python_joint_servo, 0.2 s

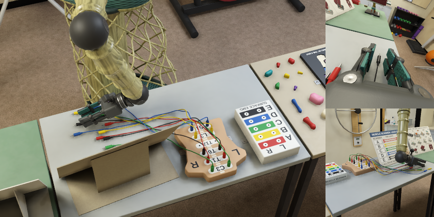R joints 107 56 2 122 82 88 -159, 219 -602 44, -69 -64 -35, -68 73 0, 32. Torso joints 766. Camera 1133 -1498 1464, -35 57 -74, 86 50 -2
arm.servo_j([1.872, 0.969, 0.033, 2.137, 1.437, 1.537, -2.781])
arm.gripper.move(0.032)
torso.move(0.766)

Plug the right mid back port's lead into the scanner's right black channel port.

arm.servo_j([1.868, 0.969, 0.033, 2.136, 1.435, 1.535, -2.780])
arm.gripper.move(0.020)
